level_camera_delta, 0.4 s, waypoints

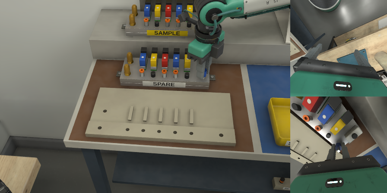R 141 594 671, 0 100 0, 65 0 76, 19. L -243 416 134, 0 100 0, -66 0 -75, 110. Base. Camera 636, -4 72 70, 100 5 0

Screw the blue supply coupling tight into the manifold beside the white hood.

R500501501500598500481 L500500500 B500500500
